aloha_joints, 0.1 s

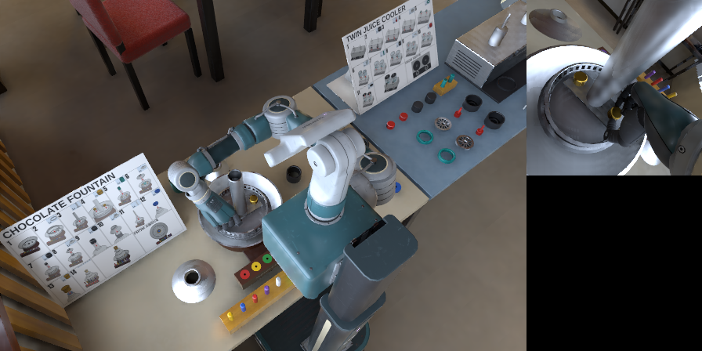R joints 75 1 -93 91 108 -101 -101, 319 109 82, 5 -8 -100, -96 -27 -2, 15, tips 18 26 106, 17 68 108, 6 43 75, -10 40 66, -22 39 59. Torso joints 608. Base. Camera -191 303 1222, 43 -28 -86, -59 -81 -3
[1.307, 0.020, -1.618, 1.590, 1.888, -1.757, -1.761, 0.16, 0.018, 0.026, 0.106, 0.017, 0.068, 0.108, 0.006, 0.043, 0.075, -0.010, 0.040, 0.066, -0.022, 0.039, 0.059, 0.608, 0.000, 0.000, 0.000]

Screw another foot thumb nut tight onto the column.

[1.309, 0.022, -1.617, 1.596, 1.882, -1.756, -1.770, 0.09, 0.018, 0.031, 0.106, 0.018, 0.063, 0.108, 0.006, 0.043, 0.074, -0.010, 0.040, 0.066, -0.021, 0.039, 0.058, 0.608, 0.000, 0.000, 0.000]
